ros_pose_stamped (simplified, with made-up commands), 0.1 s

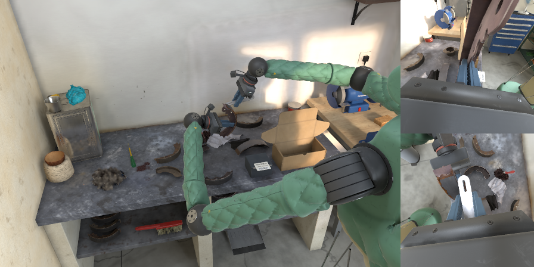R 822 209 438, 24 39 -89, 97 -18 18, 23. L 818 232 324, -6 -96 -28, -98 11 -17, 3. Base. Camera -414 845 1209, 78 -28 -57, -36 -93 -4
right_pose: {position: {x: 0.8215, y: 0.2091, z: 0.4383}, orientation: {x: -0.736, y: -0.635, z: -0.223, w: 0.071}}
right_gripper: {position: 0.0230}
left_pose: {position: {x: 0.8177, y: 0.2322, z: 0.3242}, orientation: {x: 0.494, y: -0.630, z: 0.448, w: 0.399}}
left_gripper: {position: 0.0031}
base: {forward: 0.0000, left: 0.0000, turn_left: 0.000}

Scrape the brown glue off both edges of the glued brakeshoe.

right_pose: {position: {x: 0.8239, y: 0.1867, z: 0.4033}, orientation: {x: -0.721, y: -0.631, z: -0.263, w: 0.114}}
right_gripper: {position: 0.0005}
left_pose: {position: {x: 0.8189, y: 0.2321, z: 0.3251}, orientation: {x: 0.497, y: -0.626, z: 0.445, w: 0.403}}
left_gripper: {position: 0.0000}
base: {forward: 0.0001, left: -0.0002, turn_left: 0.000}
